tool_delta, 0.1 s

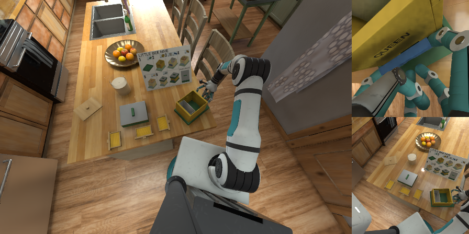R 216 792 536, -42 83 -36, 63 56 54, 24, tips 0 28 100, 51 -17 146, 9 13 147, -9 13 146, -51 -17 146. Base. Camera 859, 0 91 42, 100 0 0

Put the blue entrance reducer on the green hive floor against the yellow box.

R500499512500500500501t500500500i489501499m500500500r500500500l511501499 B500500500
